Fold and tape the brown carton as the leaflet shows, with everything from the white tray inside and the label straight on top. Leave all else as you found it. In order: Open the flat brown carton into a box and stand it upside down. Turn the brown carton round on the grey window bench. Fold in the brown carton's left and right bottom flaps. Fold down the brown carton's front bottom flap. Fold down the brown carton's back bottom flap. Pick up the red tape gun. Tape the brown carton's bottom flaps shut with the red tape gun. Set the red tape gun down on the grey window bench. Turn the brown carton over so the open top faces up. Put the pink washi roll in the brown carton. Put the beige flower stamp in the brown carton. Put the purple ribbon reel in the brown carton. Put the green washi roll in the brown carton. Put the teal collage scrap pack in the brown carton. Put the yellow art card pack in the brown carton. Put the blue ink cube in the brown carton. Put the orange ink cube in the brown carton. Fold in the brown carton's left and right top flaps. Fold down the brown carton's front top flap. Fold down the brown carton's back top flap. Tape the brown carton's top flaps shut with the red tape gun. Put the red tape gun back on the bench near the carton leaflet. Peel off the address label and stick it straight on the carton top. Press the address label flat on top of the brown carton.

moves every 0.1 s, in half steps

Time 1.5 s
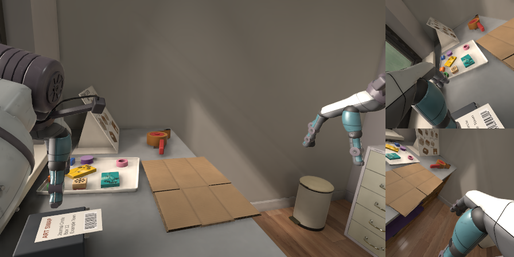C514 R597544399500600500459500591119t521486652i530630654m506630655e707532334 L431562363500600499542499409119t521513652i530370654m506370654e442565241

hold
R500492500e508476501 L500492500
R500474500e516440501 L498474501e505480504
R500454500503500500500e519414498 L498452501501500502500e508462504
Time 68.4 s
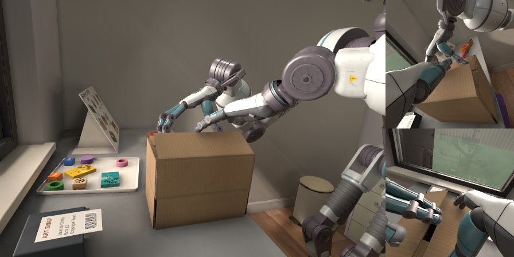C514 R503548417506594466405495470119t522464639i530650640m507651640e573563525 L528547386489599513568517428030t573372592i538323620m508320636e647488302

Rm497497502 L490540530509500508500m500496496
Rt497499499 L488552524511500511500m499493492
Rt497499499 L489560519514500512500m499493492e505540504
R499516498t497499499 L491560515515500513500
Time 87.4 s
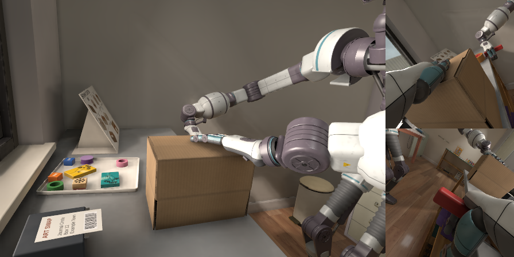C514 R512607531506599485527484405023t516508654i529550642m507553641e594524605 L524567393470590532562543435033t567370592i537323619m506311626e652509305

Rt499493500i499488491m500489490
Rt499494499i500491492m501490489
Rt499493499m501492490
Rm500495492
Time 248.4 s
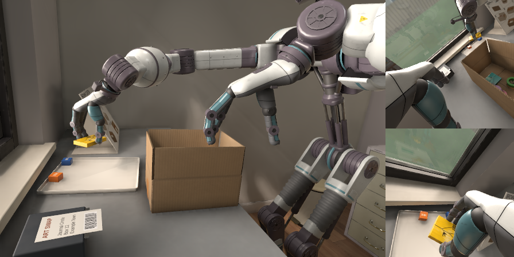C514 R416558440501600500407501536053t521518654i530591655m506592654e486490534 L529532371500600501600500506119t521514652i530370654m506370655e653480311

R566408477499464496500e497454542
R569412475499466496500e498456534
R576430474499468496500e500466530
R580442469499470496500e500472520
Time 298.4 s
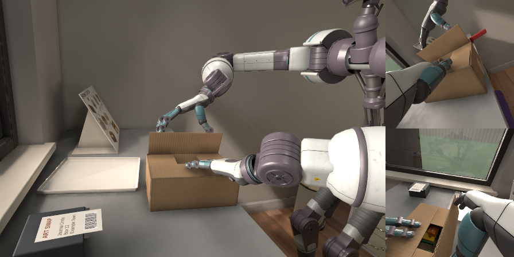C514 R498555444504590457402495481119t520465640i529651639m506650641e541488583 L523585392483597519559526424037t573372592i537322618m506308623e647521319

R509538455507500500500t501500500 Li501504504
R508544458508500501500 L502520499i501504504m502514515
R506546465508502504500e481520456 L502512496
R505550471506502505500e485522461 L502502496489502489500m501514515
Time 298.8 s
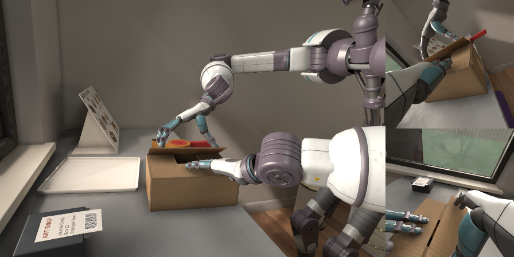C514 R500564435505592462402497480119t521464639i530650640m506650641e536491574 L523584391484597520559525424035t573372592i538323620m506310625e648521319

R504548479506502505500t501502501 L501488494487502487500m501514514
R503544485505502504500 L501472494487502490500m501514513
R503534490504502505500 L499456498487502490500i500499500m501513513
R502526493502500503500 L499444506490502490500i499498498m501510509e475460494
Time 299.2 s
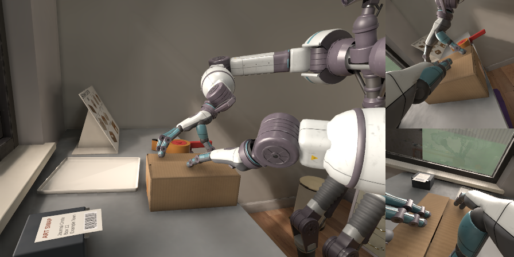C514 R500570433503594465402496480119t521465639i530650640m506651640e535495569 L523576391488598514560518422030t573372592i538324622m506320636e645517318

R502520496t501501501 L499448518492502493500i499498497m501504503
Rm499499502 L500462530m501499499
Rt501502501 L499486538m501497497
Rt501503501 L495506539503500500500m501497497
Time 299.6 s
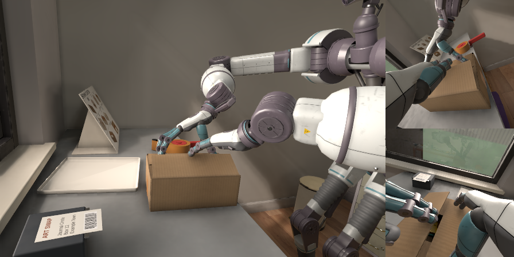C514 R500570433503594465402496480119t521464639i530650640m506651640e535495568 L523569397490599512560515421030t573372592i537323619m507321637e642512318

L494530535508500504500m501496496
Rt500501501m499498502 L492550529512500509500m501496496
Rt500499500 L491560522516500511500m500499499
L492562516516500511500m499498498e515544513
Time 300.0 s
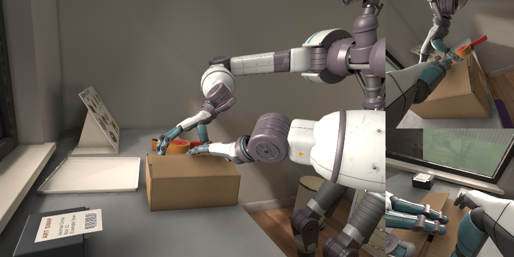C514 R500570433503594465402496480119t521464639i530650640m506651641e535495568 L522579405484596522559527424033t573372592i537323619m507315631e642520321

Rt500499499 L493560510513500510500m499497497e514542515
Rt500498499 L493556508513500510500m499497497e514542515
Rm499498502 L494550505510500507500m499497497e512542516
Rt499498499 L494546502508500507500e511538517
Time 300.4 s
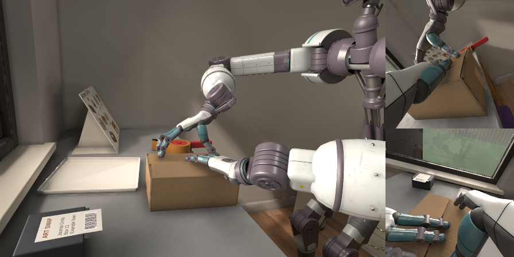C514 R500570433502594465402495480119t522463638i530650640m506651641e535495568 L520588407478593529556537426035t573372592i537323619m507309625e645529324

R502520496500500497500 L496534501i500501502
Li500501502m499502502
R502520499t499499499 L498518497498500497500
Li500503504m499504504
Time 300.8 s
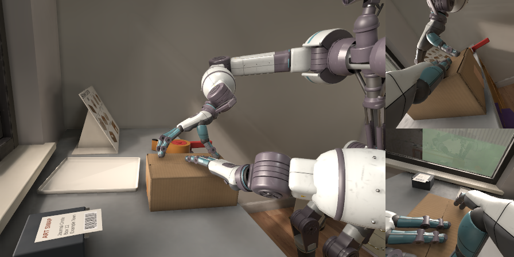C514 R500570432502594465402495480119t521461637i530650640m505651641e535495568 L520590407475591533555542428037t572371591i538320617m507308622e647533325

L498516497495500496500i500504504m499504505
Rm499497502 L498516497
Lt500501502i500504505
Rt498499499 Lm499505506
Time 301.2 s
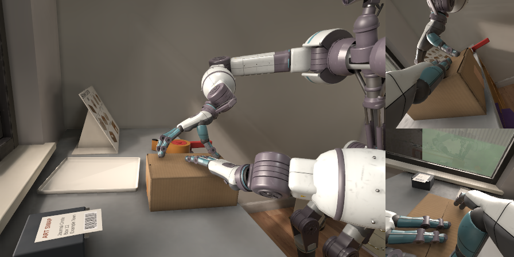C514 R500570432502594465402495481119t521461637i530650640m506651641e535495568 L520590407475591533555542428037t573372591i538321617m506308623e647533325

R498500507 Lt499501502i500505506
R495476516 Lm499506507
R492460529502496499500e507464532
R494456538501490502500t501503502m501501499e513458543 Li500505506m498506507
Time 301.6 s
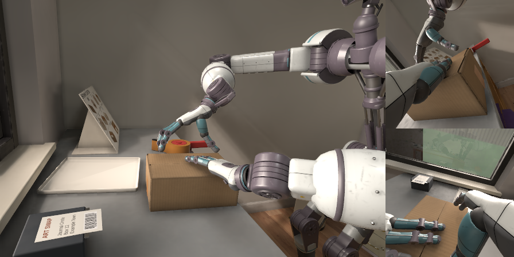C514 R499564437503594466402495479119t520461636i530650640m505648643e536492572 L520590407474591534555542428036t573372592i538322618m507309624e647533325

R498472547501482502500t501503503m501502498e521468554 Lm498506507
R500488556501476504500e530476565 Lt498500502i499505506m498507507
R503504563502470506500t501502501 Lm498507507
R505508569500464507500t501502501 Lt499500502
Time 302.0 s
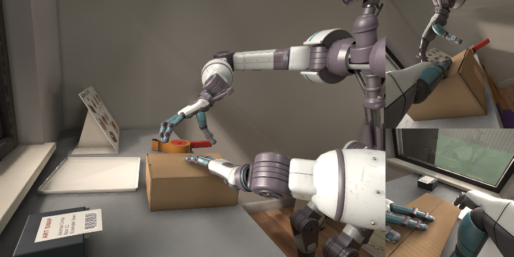C514 R500561447505594467407492463119t521464639i530650640m506650641e541486584 L520589408474590534555543428036t573372592i538322619m506310625e647533326

R506512571500462507500
R508514572502464506500 Lt497500501m499507508
R508512572502464506500e538458556 Lt495499501i500505505
R508512572503462508500 Lt498499501
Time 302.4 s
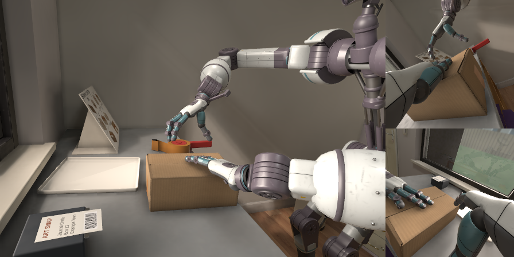C514 R502563462507595470421487440119t522466640i530650640m506650641e550481598 L520589408474590534554543428036t572372592i537322619m506310625e647533326

R506510566502464506500 Li500506506
R505510562502468506500 Lt500500501
R503508556502472506500 Lt497499501
R503508550502474503500e521476524
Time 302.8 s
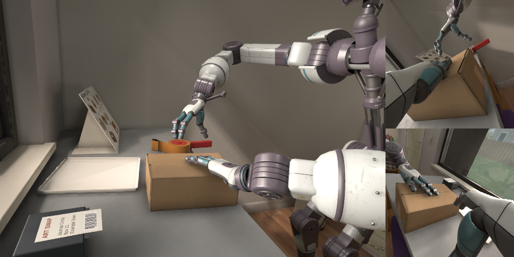C514 R504565475508596472439483423119t522466640i530650640m506650641e556471605 L520589408474590534554543428035t572372592i538323619m506310625e647533326

R503508546502476503500e524512525 Lm498507508
R506510544502476503500e532534536 Lt497500500
R505508549501472504500e538548536 Lt500501501m499508509
R508514560502468506500
